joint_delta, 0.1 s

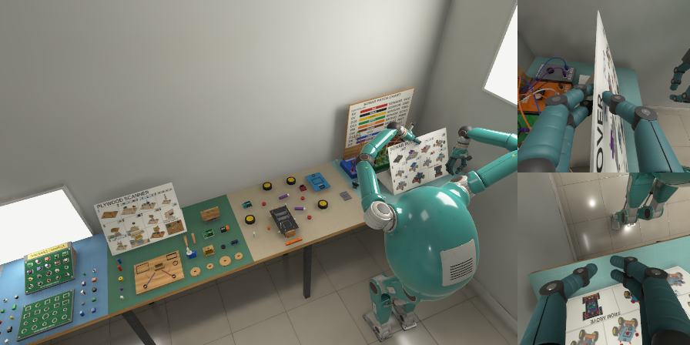R joints 74 136 -51 126 133 -86 -66, 263 -406 991, -20 16 -97, 16 98 12, 18, tips 0 -18 146, 12 17 146, -12 17 147. L joints 125 11 -65 53 -62 54 -114, 494 -330 1074, -8 -80 -60, -99 1 12, 0, tips 0 5 144, 12 -12 146, -12 -6 145. Torso joints 400. Base. Camera -729 996 2305, 73 -20 -66, -33 -94 -8

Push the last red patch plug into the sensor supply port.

R500500500500500500499499t500500500i500500500m500501500 L497487505467506513478500t500474483i500523488m500526483 B500500500
